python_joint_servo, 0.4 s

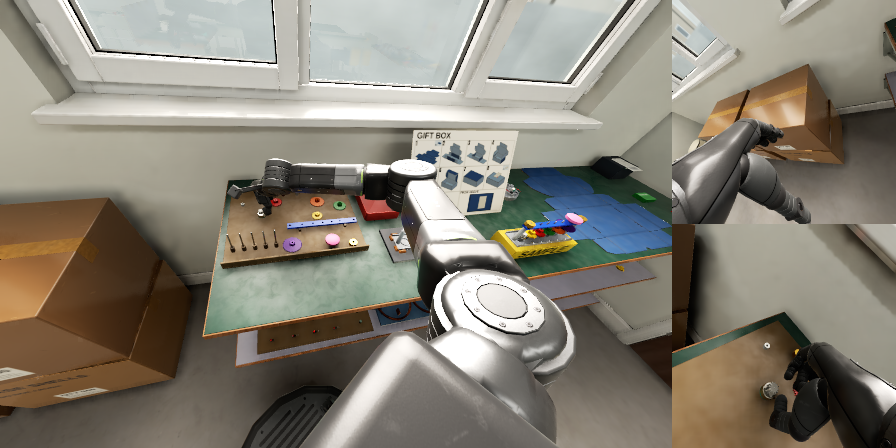R joints 79 52 -84 88 -136 57 -118, 627 -311 38, 6 1 -100, 98 -21 5, 12, tips 17 28 107, 18 66 108, 6 43 75, -10 40 67, -21 39 59. L joints 111 66 -83 128 72 -84 63, 452 242 247, 0 0 -100, -100 0 0, 96, tips 15 12 123, 21 -106 124, 4 -106 125, -13 -107 122, -28 -104 102. Torso joints 195. Base. Head -46 41. Camera 124 -60 558, 42 -54 -73, -71 -70 11
right.servo_j([1.386, 0.904, -1.461, 1.542, -2.377, 0.990, -2.055])
right.gripper.move(0.012)
right.move_thumb(0.017, 0.028, 0.107)
right.move_index(0.018, 0.066, 0.108)
right.move_middle(0.006, 0.043, 0.075)
right.move_ring(-0.010, 0.040, 0.067)
right.move_little(-0.021, 0.039, 0.059)
left.servo_j([1.932, 1.154, -1.456, 2.240, 1.261, -1.460, 1.094])
left.gripper.move(0.096)
left.move_thumb(0.015, 0.012, 0.123)
left.move_index(0.021, -0.106, 0.124)
left.move_middle(0.004, -0.106, 0.125)
left.move_ring(-0.013, -0.107, 0.122)
left.move_little(-0.028, -0.104, 0.102)
torso.move(0.195)
base.move(0.000, 0.000, 0.000)
head.move(-0.798, 0.721)

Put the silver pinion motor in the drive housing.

right.servo_j([1.377, 0.900, -1.462, 1.541, -2.398, 0.979, -2.039])
right.move_index(0.017, 0.066, 0.108)
